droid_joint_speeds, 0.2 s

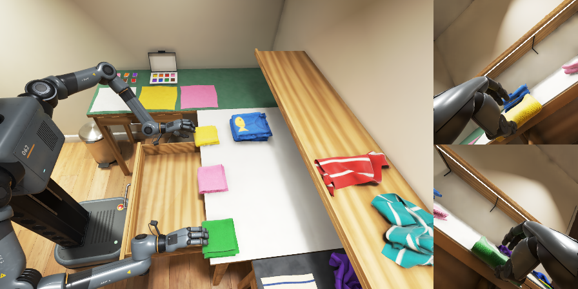R joints 9 50 -26 82 -88 -21 141, 674 -328 842, 79 -1 -61, 61 -2 79, 45, tips 17 16 123, 26 77 125, 6 78 125, -15 78 121. L joints 63 65 -107 91 -46 -60 148, 674 230 847, 78 -1 -62, -62 0 -78, 45, tips 17 -16 123, 26 -77 125, 6 -78 124, -15 -78 121. Torso joints 601. Base. Camera 656 -577 1721, 14 62 -77, 99 -15 5

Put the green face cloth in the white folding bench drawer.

[0.13, -0.02, -0.10, -0.19, -0.18, -0.03, 0.23, 0.54, 0.000, 0.000, 0.000, 0.000, 0.000, 0.000, 0.000, 0.000, 0.000, 0.000, 0.000, 0.000, 0.00, 0.00, 0.00, 0.00, 0.00, 0.00, 0.00, 0.53, 0.000, 0.000, 0.000, 0.000, 0.000, 0.000, 0.000, 0.000, 0.000, 0.000, 0.000, 0.000, 0.000, 0.000, 0.000, 0.00]
